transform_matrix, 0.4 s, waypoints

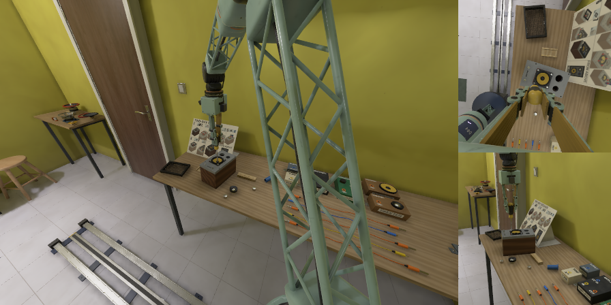R 794 -68 319, 0 0 -100, 62 -78 0, 31. Base. Head -24 32. Camera 62 174 722, 77 -34 -54, -40 -92 0
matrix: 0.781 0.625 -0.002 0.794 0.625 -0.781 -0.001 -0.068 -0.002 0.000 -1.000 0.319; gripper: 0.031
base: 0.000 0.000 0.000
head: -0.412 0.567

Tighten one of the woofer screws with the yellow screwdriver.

matrix: 0.248 0.969 -0.001 0.793 0.969 -0.248 -0.002 -0.068 -0.002 -0.001 -1.000 0.319; gripper: 0.022
